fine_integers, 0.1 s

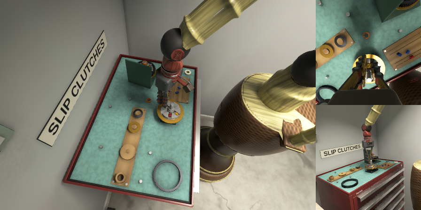R 502 198 80, 0 0 -100, -35 -94 0, 11. Camera 452 542 609, 11 -51 -85, -94 -33 8
50156,19847,8011,-30899,5556,-5,1105

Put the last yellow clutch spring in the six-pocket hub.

50174,19838,7940,-30930,5562,-53,824
